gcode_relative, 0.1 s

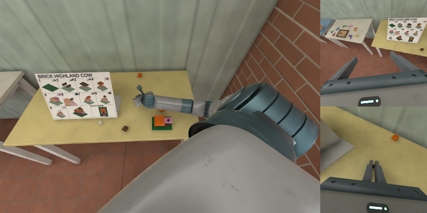R 664 -353 25, 75 -15 -64, -20 -98 0, 9. L 462 398 594, 68 -3 -73, -24 -95 -18, 128. Base. Head -43 55. Camera 106 -48 780, 42 -39 -82, -68 -73 0

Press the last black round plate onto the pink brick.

T1 G91 G1 X-0.2 Y-0.5 Z0.1 A0.0 B0.0 C0.0 S6.4
